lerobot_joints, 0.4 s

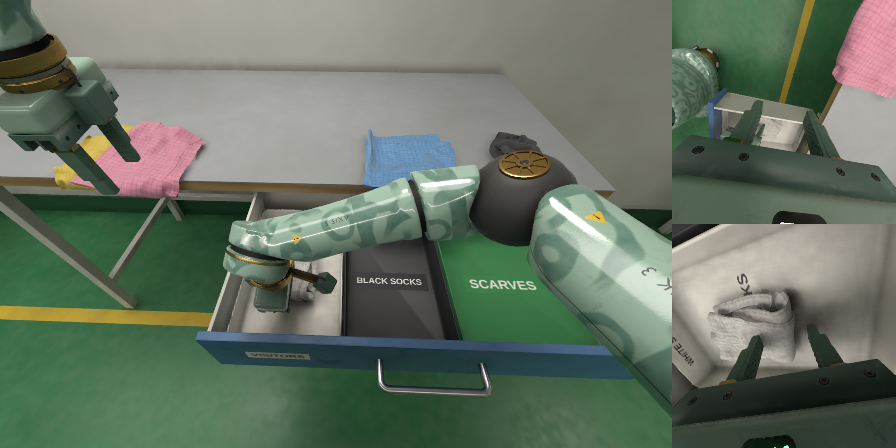R joints 106 -6 -108 87 -135 87 166, 511 97 37, 25 1 -97, -97 4 -25, 60. L joints 113 55 -69 103 146 -139 10, 560 300 286, 9 -1 -100, 100 -1 9, 55. Torso joints 126. Base. Head 0 48. Camera 252 0 516, 67 0 -74, 0 -100 0
{"right_j1.pos": 105.8, "right_j2.pos": -6.4, "right_j3.pos": -108.4, "right_j4.pos": 86.8, "right_j5.pos": -134.7, "right_j6.pos": 87.2, "right_j7.pos": 166.1, "right_grip.pos": 54, "left_j1.pos": 112.8, "left_j2.pos": 55.3, "left_j3.pos": -69.1, "left_j4.pos": 102.6, "left_j5.pos": 145.9, "left_j6.pos": -138.8, "left_j7.pos": 10.3, "left_grip.pos": 50, "t1.pos": 125.9, "forward.pos": 0.0, "left.pos": 0.0, "turn_left.pos": 0.0, "pan.pos": 0.0, "tilt.pos": 48.1}

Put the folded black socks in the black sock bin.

{"right_j1.pos": 106.0, "right_j2.pos": -6.5, "right_j3.pos": -108.4, "right_j4.pos": 88.0, "right_j5.pos": -135.0, "right_j6.pos": 87.8, "right_j7.pos": 166.9, "right_grip.pos": 54, "left_j1.pos": 112.8, "left_j2.pos": 55.3, "left_j3.pos": -69.1, "left_j4.pos": 102.6, "left_j5.pos": 145.9, "left_j6.pos": -138.8, "left_j7.pos": 10.3, "left_grip.pos": 50, "t1.pos": 125.9, "forward.pos": 0.2, "left.pos": 0.3, "turn_left.pos": 0.0, "pan.pos": 0.0, "tilt.pos": 48.0}
